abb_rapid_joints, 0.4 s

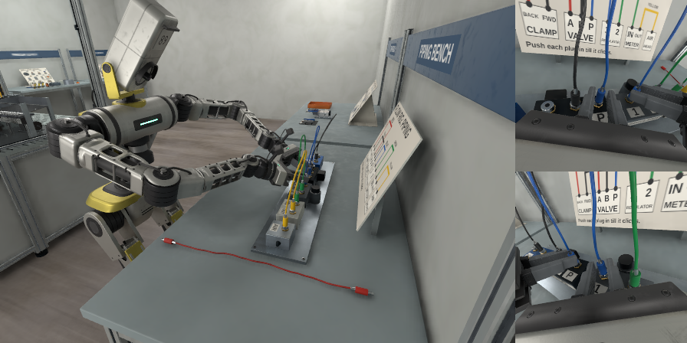R joints 70 -2 -88 70 9 -35 69, 585 200 85, 72 61 -33, 64 -77 -1, 21. L joints 61 69 -81 107 3 -24 79, 577 281 85, 91 -25 -34, -26 -96 0, 21. Torso joints 383. Base. Camera 810 -628 497, -40 82 -42, 90 43 -2
T_ROB_R: MoveAbsJ [70.1,-1.8,-88.5,69.7,8.6,-34.6,69.4], vmax, fine, tool0;
T_ROB_R: g_MoveTo 20.5;
T_ROB_L: MoveAbsJ [61.5,69.2,-81.0,107.5,3.3,-23.8,78.8], vmax, fine, tool0;
T_ROB_L: g_MoveTo 21.2;
Set_torso [382.5];
Set_base [0.0,0.0,0.0];

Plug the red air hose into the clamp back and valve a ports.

T_ROB_R: MoveAbsJ [69.8,6.4,-88.7,84.8,7.9,-41.1,69.8], vmax, fine, tool0;
T_ROB_L: MoveAbsJ [58.1,76.5,-79.1,116.2,1.0,-25.2,81.3], vmax, fine, tool0;
Set_base [0.2,0.1,0.0];
